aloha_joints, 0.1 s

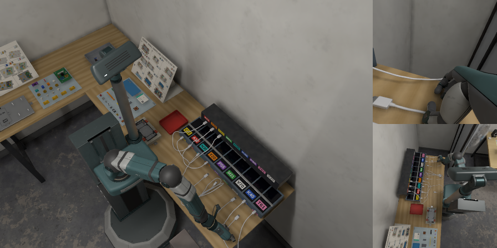R joints -24 64 98 -30 42, 624 292 -1, 11 49 -86, 99 -13 5, 11, tips 18 29 107, 18 66 108, 7 43 74. Torso joints 711. Base. Camera 860 -144 1703, -46 34 -82, 63 78 -3
[-0.425, 1.114, 1.707, -0.532, 0.727, 0.11, 0.018, 0.029, 0.107, 0.018, 0.066, 0.108, 0.007, 0.043, 0.074, 0.711, 0.000, 0.000, 0.000]

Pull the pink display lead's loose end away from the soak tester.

[-0.384, 1.107, 1.737, -0.555, 0.729, 0.11, 0.018, 0.029, 0.107, 0.017, 0.066, 0.108, 0.007, 0.043, 0.074, 0.711, 0.000, 0.000, 0.001]
